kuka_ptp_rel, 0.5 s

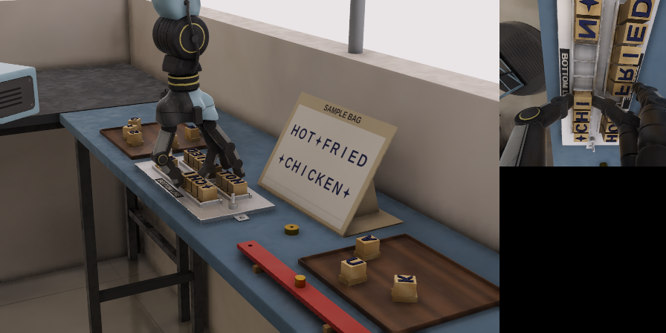R joints 35 37 2 136 -10 5 8, 435 -244 42, 3 -2 -100, 85 -53 4, 24, tips 0 -25 175, 30 95 176, 0 23 177, -30 95 176. Torso joints 556. Camera -700 -1039 535, 82 47 -33, 50 -87 0

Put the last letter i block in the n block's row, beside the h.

PTP_REL {A1 -0.01, A2 0.22, A3 -0.04, A4 -0.06, A5 -0.01, A6 -0.16, A7 -0.01}
GRIP(26.2)
SET_thumb({thumb_x 0.0, thumb_y -11.8, thumb_z 3.4})
SET_middle({middle_x 0.0, middle_y 17.8, middle_z 6.1})
